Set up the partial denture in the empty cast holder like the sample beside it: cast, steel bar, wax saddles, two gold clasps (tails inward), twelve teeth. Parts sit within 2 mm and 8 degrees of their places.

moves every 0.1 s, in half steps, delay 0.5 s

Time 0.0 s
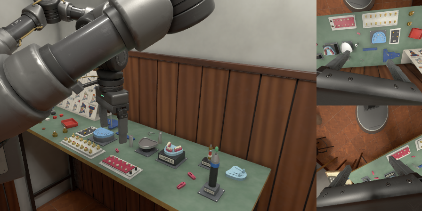C519 R470573401500600500441500581110e508487356 L447569518500600500441500581110e386486513

hold
R500496500 L500496500
R500484500e500484500 L500484500e500484500
R500468500e500468500 L500468500e500468500
R500452500e500454500 L500452498e500452500
R499444498e499446498 L499442498e499448498
R499442498e499446496 L498440500e499446498
R500446500e499448498 L500444500e500448498
R500450500e500452500 L500452500e500452500
R500450500e500450500 L500452500e500452500
R500452500e500452500 L500454500e500452500
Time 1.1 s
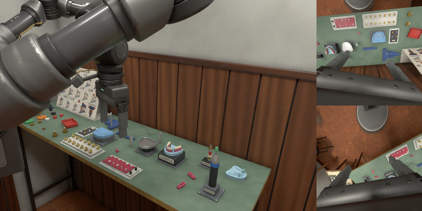C519 R470568401500600500441500581110e508481356 L447564518500600500441500581110e386481513

R500452500e500452500 L500452500e500452500
R500454500e500454502 L500454500e500454500
R500458500e501456502 L500458500e500456502
R500470500e502464507 L500470500e501462504
R500484500 L500484500
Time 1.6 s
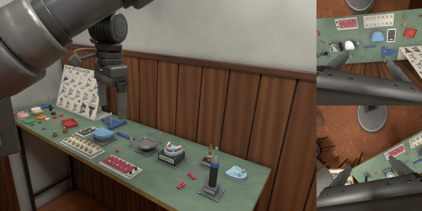C519 R470555401500600500441500581110e507469355 L447551518500600500441500581110e386469513

hold
L500500500
hold
hold
hold
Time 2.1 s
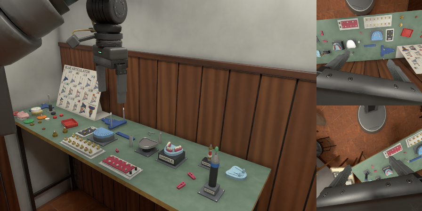C519 R470545401500600500441500581110e507458355 L447541518500600500441500581110e386458513

B501500503
B503500511
B507500524
L499500504 B511500537
R499500506 B514501548
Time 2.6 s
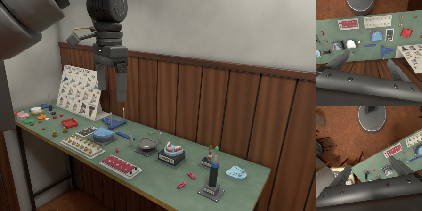C519 R470545401500600500441500581110e508458356 L447540518500600500441500581110e386457513

R498500508 L496502507 B517501558
B520501565
L496500501 B522501572
B523502577
L498500500 B523502580
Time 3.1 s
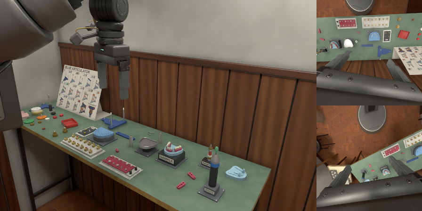C519 R470544408500600500436500577110e511457365 L440540522500600500436500577110e380457515

R498500501 B524502579
B523502576
B522502573
B520502568
B518501560
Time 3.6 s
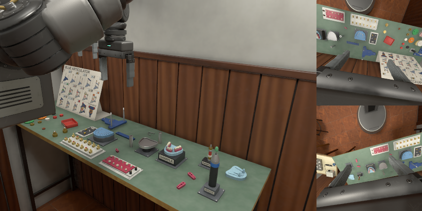C519 R467544437500600500419500559110e517457405 L410540541500600500420500559110e353457519

B515501550
L503498497 B512501539
B508501528
L505498497 B504500515
R505498495 L507498498
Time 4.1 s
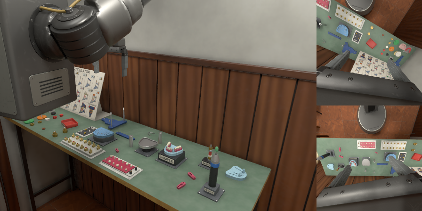C519 R455545468500600500406500535110e512458451 L371540553500600500406500535110e323457515

hold
hold
L500498500
hold
hold
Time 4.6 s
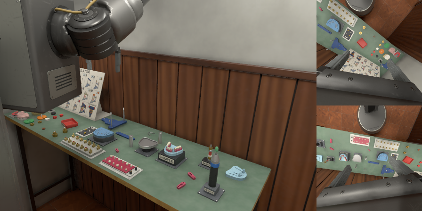C519 R446545481500600500403500523110e505458471 L353541554500600500403500523110e310457511

hold
R500500498
hold
hold
hold
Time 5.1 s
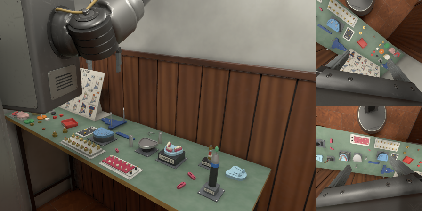C519 R447544481500600500403500523110e506457471 L354540554500600500403500523110e311457511

R509500498500508500476
R524500496500518500500e520488478
R550500490500536500500e539482458
R574498485500552500500e561488445
R597498481500570500500e583506432
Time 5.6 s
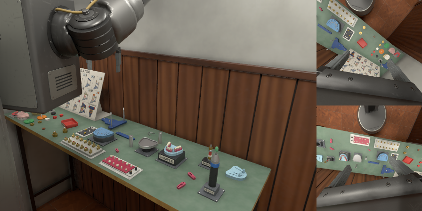C519 R447544481500600500403500523110e505457471 L354540554500600500403500523110e310457511

R610500480500582500500e592512420
R616502479500588500500e587506406
R616504479500590500500e582510403
R614512479500590500500e575520405
R615526477500592500500e566530409
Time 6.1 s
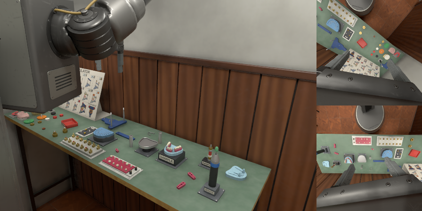C519 R455544479500600500409500542086e512455465 L353540554500600500403500523110e310457511

R614546479500590498500e565546419
R616564479499590498500e565564427
R616580479498590500500e562584433
R618590480498592500500e556590431
R616594479500592498500e547594433
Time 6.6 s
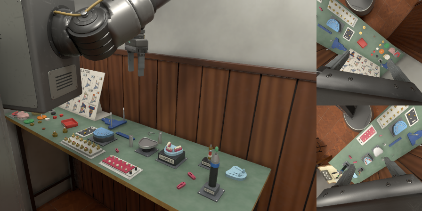C519 R482545474499600500459500591086e533459443 L354540554500600500403500523110e310457511

R617594477500592498500e539592431
R619594478500592498500
R619594478500590498500
R618594480500590498500
R618594480499590498500e510566459
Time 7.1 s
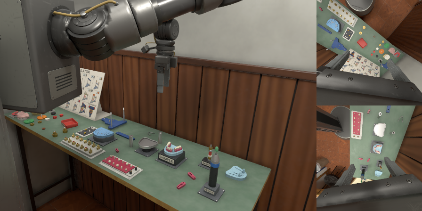C519 R509561469499600500533501594086e547475424 L354540554500600500403500523110e310457511

R618596480499592498500e507562471
R618594482501592496500e504554483
R620594480501592496500e503542497
R618594480500590498500e500538510 Le500498500
R616594481500588498500e496540526
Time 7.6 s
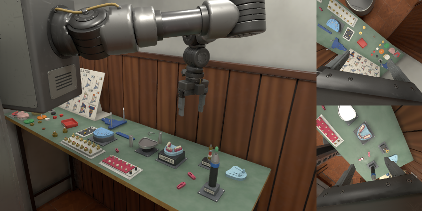C519 R536583463499600500588501547086e554494409 L354540554500600500403500523110e310457511

R611594484500582498500
R593594490500568498500
R572592493503552497500
R542582498503530497500
R520566501502514499500
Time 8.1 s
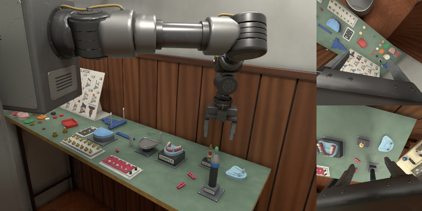C519 R564606457499600499596501473086e555506406 L354540554500600500403500523110e310457511

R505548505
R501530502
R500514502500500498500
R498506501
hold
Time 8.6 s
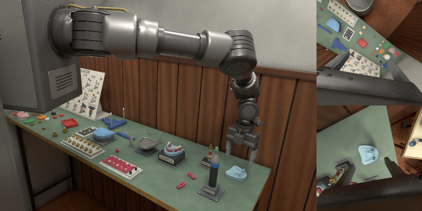C519 R584627453500600500570500429086e553517416 L354540554500600500403500523110e311457511

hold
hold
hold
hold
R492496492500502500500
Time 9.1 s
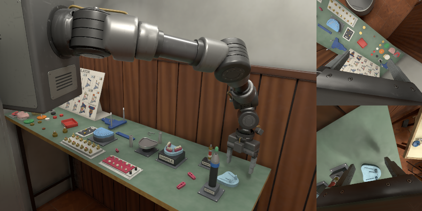C519 R585634454500600500569500427086e552522420 L354540554500600500403500523110e311457511

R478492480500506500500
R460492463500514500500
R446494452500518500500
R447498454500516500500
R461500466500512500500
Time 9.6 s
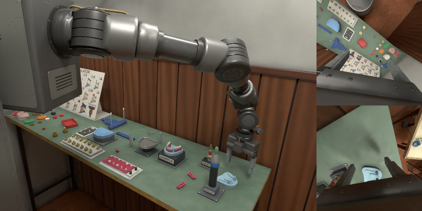C519 R585634454500600500569500427086e552522420 L354540554500600500403500523110e311457511

R480504483
R491508494
R498508500500500502500
R500504500
hold
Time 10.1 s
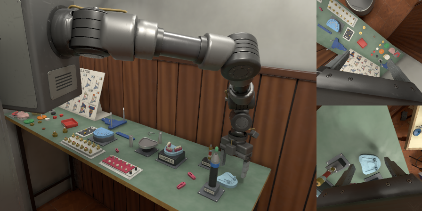C519 R575633445501600500560500420086e554518409 L354540554500600500403500523110e311457511

hold
hold
hold
hold
R495516495
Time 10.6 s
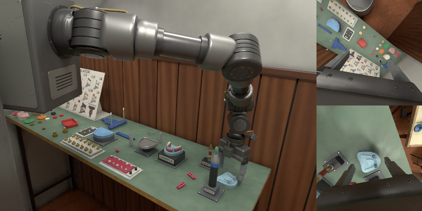C519 R573634444500600500559500419086e554518407 L354540554500600500403500523110e311457511

R490532489
R490538489
R495532497
R498522501
R500514500500500500478
hold
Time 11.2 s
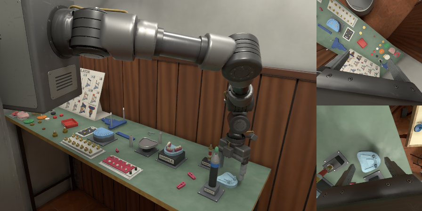C519 R573635444500600500559500419086e554519407 L354540554500600500403500523110e311457511

hold
hold
R500498500
R500486500
R500468500500500500490
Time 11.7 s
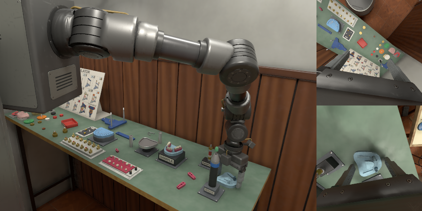C519 R572642443500600500559500419080e553522409 L354540554500600500403500523110e311457511

R500436500
R496410501
R486396507500504500500
R471396518500508500500
R446410536500516500500
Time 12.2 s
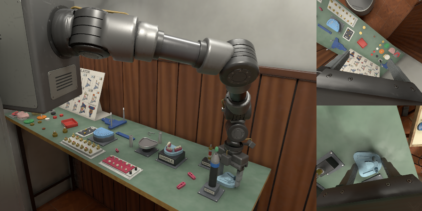C519 R572641443500600500559500419070e553522409 L354540554500600500403500523110e311457511

R421432553500524500500
R399462568500534500500e503492540
R389484574500542502500e500498568
R386496577500552502500
R385500575500558502500
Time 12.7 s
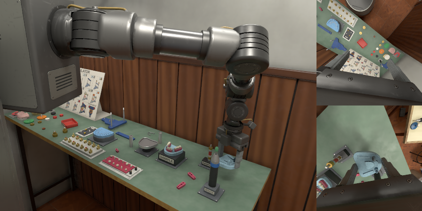C519 R569620445500600500556500417070e555513399 L354540554500600500403500523110e311457511

R385500575500562500500
R385500575500562500500
R383498574500564500500
R385498575500562502500e464516613
R385502575500560502500e455514617
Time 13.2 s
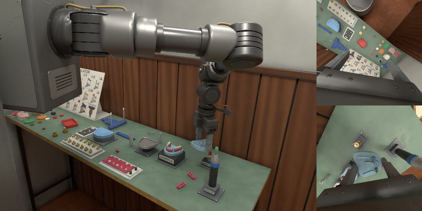C519 R545613461500600500526500403070e555511408 L354540554500600500403500523110e311457511

R387506575500556502500e447516615
R387522573500548500500e437528612
R392540570500540500500e429542604
R408558558500530500500e429550588
R431566545502522500500
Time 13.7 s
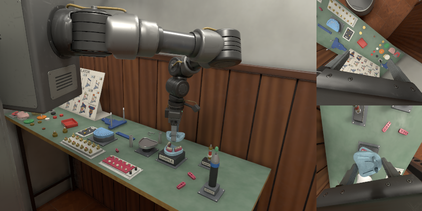C519 R518613479500600500476500403070e550515433 L354540554500600500403500523110e311457511

R461556525502514500500
R483540510
R498518501
hold
hold
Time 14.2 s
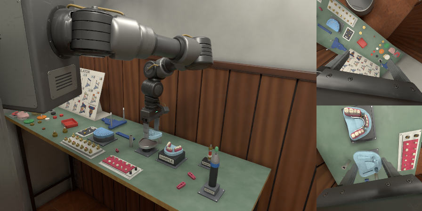C519 R493622496500600499445499417070e535523459 L354540554500600500403500523110e311457511

hold
hold
hold
hold
R498504500
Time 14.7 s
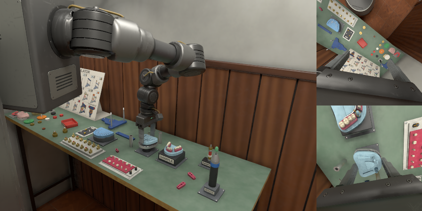C519 R490629498500600500441500419070e529529463 L354540554500600500403500523110e311457511

R496512501
R496514501
R498512501
R500510500
R500508498
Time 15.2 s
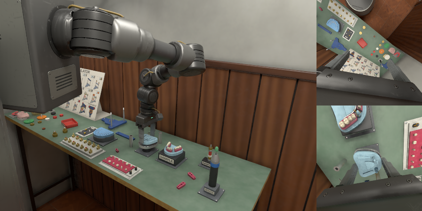C519 R489629498500600500441500419070e530529463 L354540554500600500403500523110e311457511

hold
R500504500
hold
hold
hold
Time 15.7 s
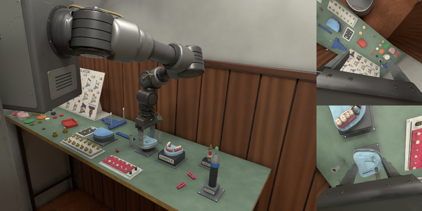C519 R489631498500600500441500419070e529531463 L354540554500600500403500523110e311457511

R500502500500500500512
hold
hold
hold
hold
hold
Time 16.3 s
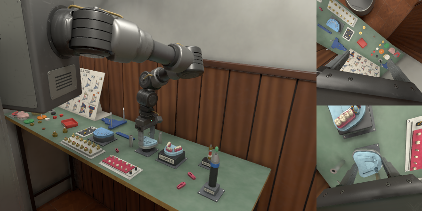C519 R489632498500600500441500419070e528532463 L354540554500600500403500523110e311457511

R498490500
R498476500
R500462500500500500460
R501454502500500500460
R500462516500504500460
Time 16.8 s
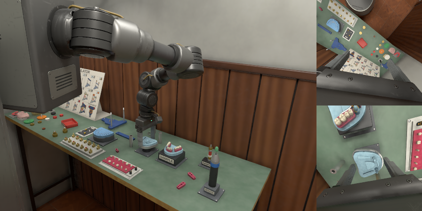C519 R489632498500600500441500419082e528532464 L354540554500600500403500523110e311457511

R501478539500508500500
R501494570500514500460
R503500604500522500464e448494553
R503502629500528500500e428496565
R503502639500530500500e411500571
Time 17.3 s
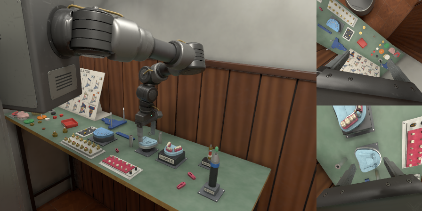C519 R489625498500600500441500419074e530528463 L354540554500600500403500523110e311457511

R504512627500526500500e399512568
R503530604500522500500e393524558
R503552571502514499500
R503570540502508499500
R502570515
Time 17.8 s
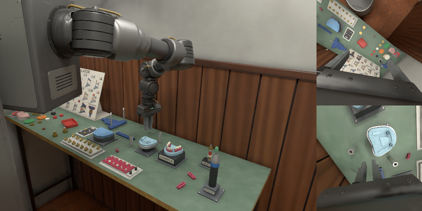C519 R490624520500600500429500430016e521526473 L354540554500600500403500523110e311457511

R501556502
R500534500
hold
hold
hold
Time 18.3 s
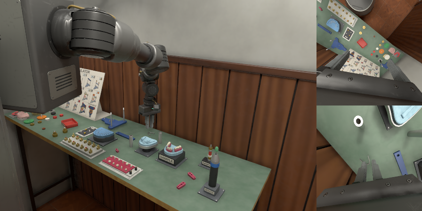C519 R491634539499600500420499440016e498533486 L354540554500600500403500523110e311457511

hold
hold
hold
hold
R502508500500498500500
R502516500500496500500
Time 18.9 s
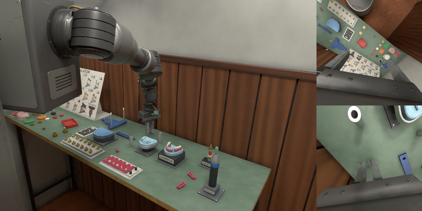C519 R491640539500600500420500440016e491539486 L354540554500600500403500523110e311457511

R500518500
R500514500500498500484
R500506500500500500500
hold
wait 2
R501486496500496500500
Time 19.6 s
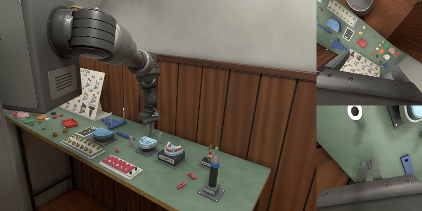C519 R491642539500600500421500439016e488541486 L354540554500600500403500523110e311457511

R500468490500488500500
R502438474500468500500
R503418455500448500500
R505410431500422500500e622430458
R504420406500400500500e616434446
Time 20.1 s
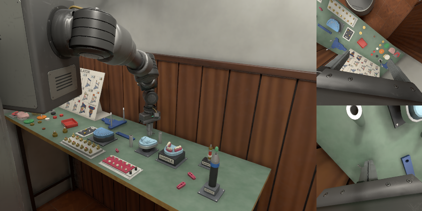C519 R491643539500600500421500439001e487542486 L354540554500600500403500523110e311457511

R504446390498384501500e601448442
R506472384498380501500e584458444
R505492386498380500500e566468450
R506500392498386500500
R505502413498404500500
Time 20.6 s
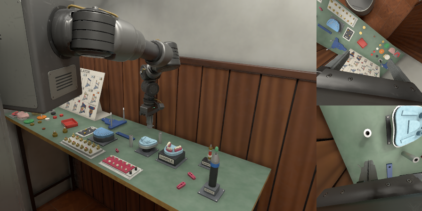C519 R491627530501600501451501413001e508529481 L354540554500600500403500523110e311457511

R503502437500428502500
R500504465500456502500
R500510484500480500500
R499518496
R500524500
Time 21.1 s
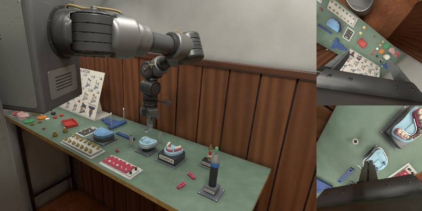C519 R492622504501600500543500410001e527520468 L354540554500600500403500523110e311457511

R500518502500500500500
R500510500
hold
hold
hold
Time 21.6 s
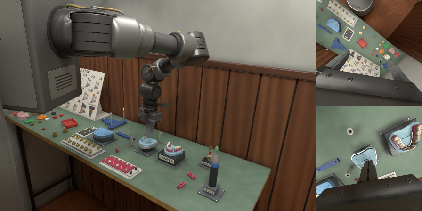C519 R493624497500600500565500424001e531520464 L354540554500600500403500523110e311457511

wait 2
R500506500
R500512500
R500516500
R500514500
R500510500
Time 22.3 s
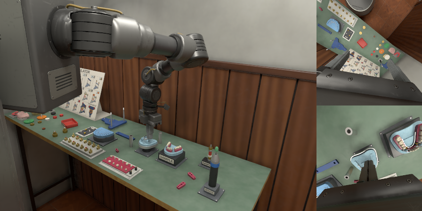C519 R493626497500600500565500424001e531521464 L354540554500600500403500523110e311457511

R500508498
hold
hold
hold
R500500500500500500510
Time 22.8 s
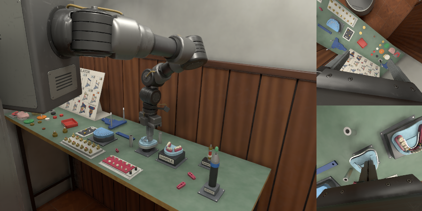C519 R493629497500600500565500424001e530523465 L354540554500600500403500523110e311457511

R500500500500500500508
hold
hold
R500494500
R500480500
R500470500500500500523
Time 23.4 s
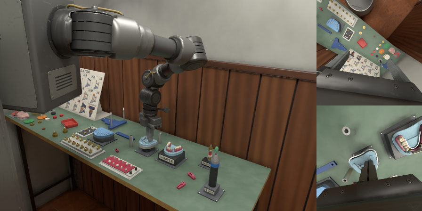C519 R493630497500600500565500424001e530524465 L354540554500600500403500523110e311457511

R500466500
R506472493500496500500
R516484485500486500500
R536496463500470500500e528482470
R557500444500452500500
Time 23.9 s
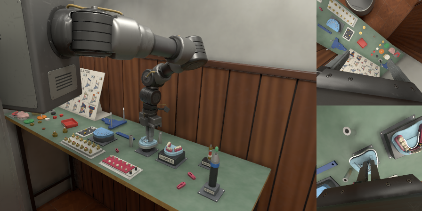C519 R493628497500600500565500424009e530523465 L354540554500600500403500523110e311457511

R576500424500434500500
R588500410500420500500
R593500406500412500500e565490386
R593500406500408500500e559494378
R594502404500406500500e552492373
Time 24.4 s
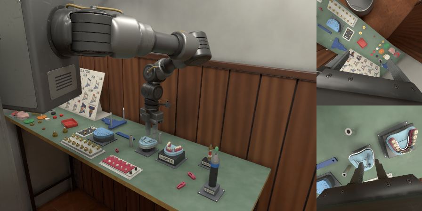C519 R495623494500600500572500430032e534519461 L354540554500600500403500523110e311457511

R591500407500410500500e542494370
R583502415500422500500e529500383
R571506429499438498500e518500410
R549520450500456498500e509500447
R527538474500474500500
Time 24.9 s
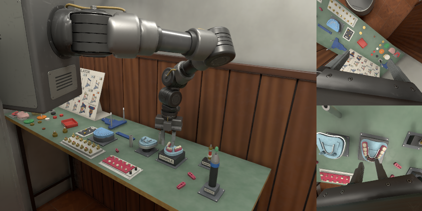C519 R515623474500600500599500487032e548515438 L354540554500600500403500523110e311457511

R511556490
R502568499
R500564500
R500548500e492534515
R498526500e495524503
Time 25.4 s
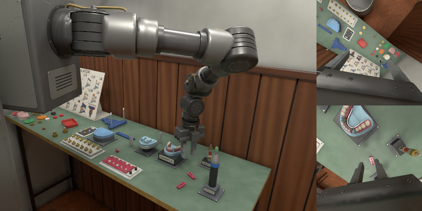C519 R533625455500600500590500544032e554514414 L354540553500600500403500523110e311457511

R500510500
hold
hold
hold
hold
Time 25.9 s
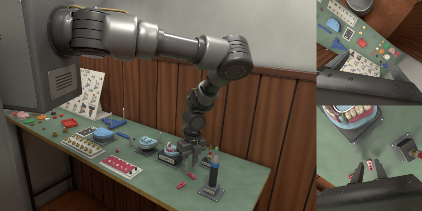C519 R535639454500600500588500548032e553521418 L354540554500600500403500523110e311457511

hold
hold
R499510498
R500520498
R500522500
